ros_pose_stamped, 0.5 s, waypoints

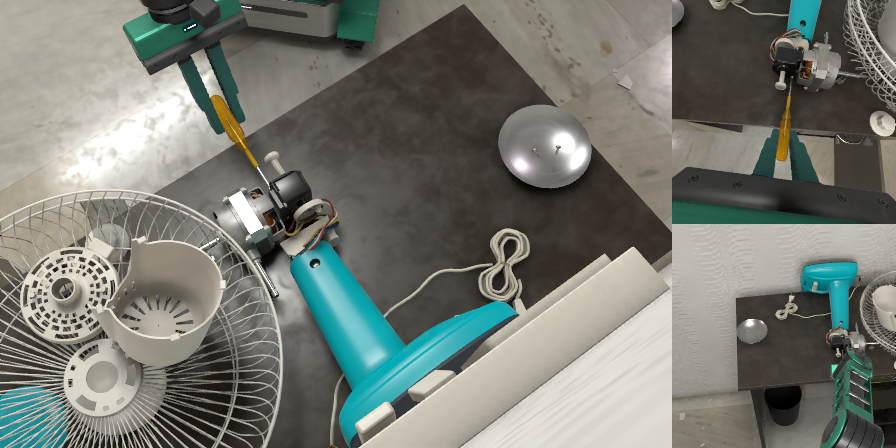R 968 146 35, 30 27 -91, 66 -75 0, 20. Camera 1404 372 901, -34 -6 -94, -17 98 0
pose: {position: {x: 0.9681, y: 0.1462, z: 0.0348}, orientation: {x: -0.914, y: -0.347, z: -0.194, w: 0.075}}
gripper: {position: 0.0196}

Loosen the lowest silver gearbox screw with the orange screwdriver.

pose: {position: {x: 0.9701, y: 0.1519, z: 0.0350}, orientation: {x: -0.918, y: -0.336, z: -0.195, w: 0.072}}
gripper: {position: 0.0000}
